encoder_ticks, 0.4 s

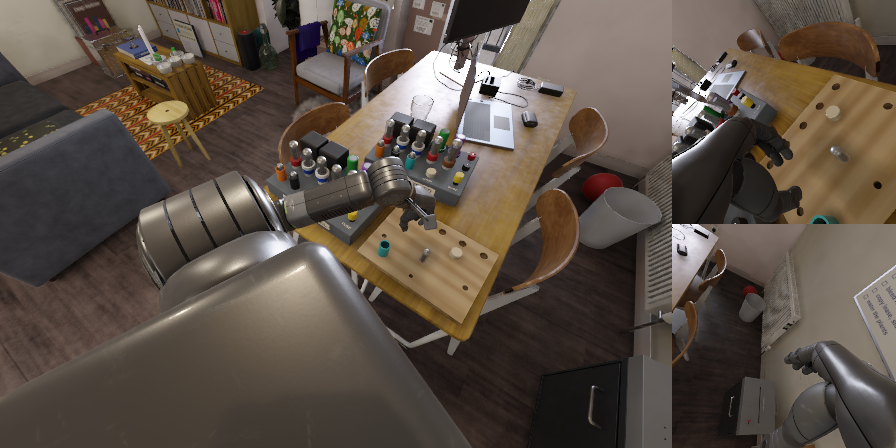R joints 114 38 -75 77 -102 94 -143, 554 -228 1335, 0 0 -100, 100 0 0, 96, tips 15 -12 123, 21 106 124, 4 106 125, -13 107 122, -28 104 102. L joints 2 39 -8 122 26 -78 26, 407 295 896, 0 0 -100, -100 0 0, 32, tips 15 -24 124, 24 -70 125, 6 -70 125, -10 -40 66, -21 -39 59. Torso joints 370. Base. Head 58 54. Camera 32 62 1452, 31 49 -81, 85 -53 0
3344,2480,1194,2921,889,3117,420,96,15,-12,123,21,106,124,4,106,125,-13,107,122,-28,104,102,2073,2496,1954,3432,2343,1164,2343,32,15,-24,124,24,-70,125,6,-70,125,-10,-40,66,-21,-39,59,370,0,0,2048,2705,2667

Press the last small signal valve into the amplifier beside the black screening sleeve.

3344,2480,1194,2921,890,3117,420,96,15,-12,123,21,106,124,4,106,125,-13,107,122,-28,104,102,2127,2392,1840,3344,2220,1198,2365,31,15,-23,124,24,-70,125,6,-70,125,-10,-40,66,-21,-39,59,370,0,0,2048,2705,2667
